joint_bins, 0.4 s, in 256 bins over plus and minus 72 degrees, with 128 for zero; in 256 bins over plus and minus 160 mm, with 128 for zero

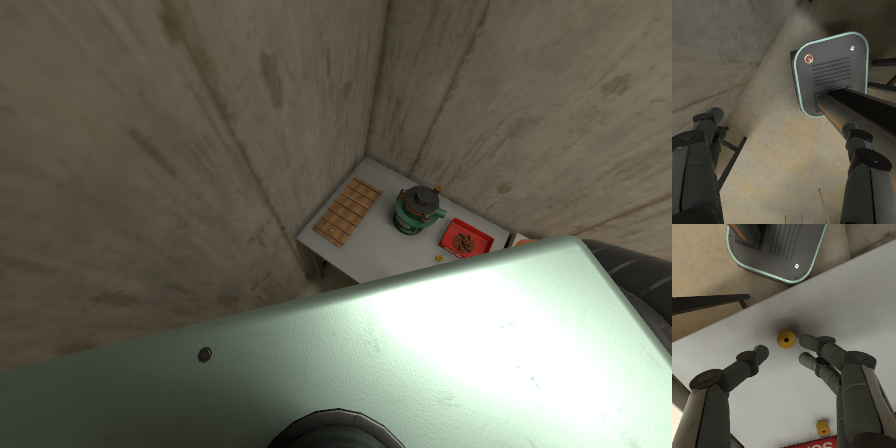R joints -46 19 112 14 -65 -13, 141 -315 48, -1 0 -100, 94 35 -1, 33, tips 0 -26 145, 12 24 147, -12 24 147. L joints -58 10 116 6 -58 80, 69 275 54, 0 0 -100, -27 -96 0, 126, tips 0 75 146, 12 -74 147, -12 -74 147. Torso joints 907. Base. Camera 109 -15 867, 43 -10 -90, -23 -97 0

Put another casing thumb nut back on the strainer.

132 123 118 126 133 123 66 128 128 128 128 128 128 128 128 128 128 128 128 128 128 128 255 128 128 128 128 128 128 128 128 128 128 128 128 128
